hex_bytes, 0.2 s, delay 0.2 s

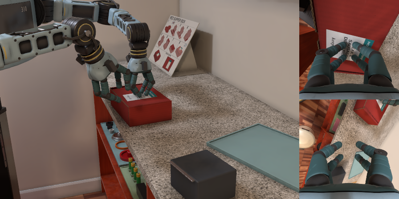R -100 319 992, 37 85 38, 56 -53 64, 31, tips 18 -24 131, 19 23 131, -19 23 131, -19 -23 131. L -47 419 1291, 1 100 1, 87 -1 50, 12, tips 19 15 131, 19 -14 131, -19 -14 131, -19 14 131. Base. Camera 1389, -1 33 94, 100 3 0

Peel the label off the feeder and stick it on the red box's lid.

800800800800800800BA68008008008008008008008008008008008008127767FC800800800E6880081D806800800800800800800800800800800800800
